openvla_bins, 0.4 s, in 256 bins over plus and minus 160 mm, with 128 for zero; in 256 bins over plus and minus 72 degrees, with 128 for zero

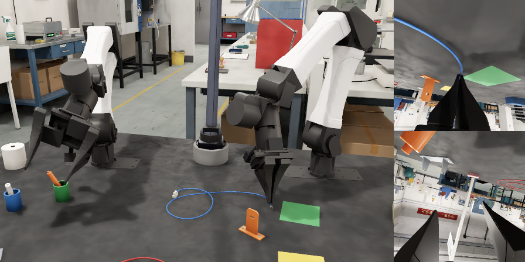R -294 80 718, -13 69 -72, 90 38 20, 75. L 160 148 801, 5 95 -30, 100 -3 7, 3. Camera 433, 0 -94 -34

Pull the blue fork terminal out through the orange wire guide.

128 128 128 128 128 128 255 127 124 126 128 128 128 0
